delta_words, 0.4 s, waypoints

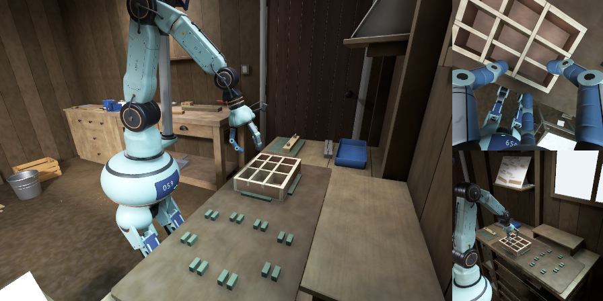R 78 288 787, 31 95 -9, -50 9 -86, 62, tips 0 -39 147, 33 19 147, -34 19 147. Base. Camera 451, -2 36 93, 100 5 0

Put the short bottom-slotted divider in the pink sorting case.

R left 43 up 31 away 13 tipnear 3 tipright 11 close 1t500500500i499500500m500501500 B500499500
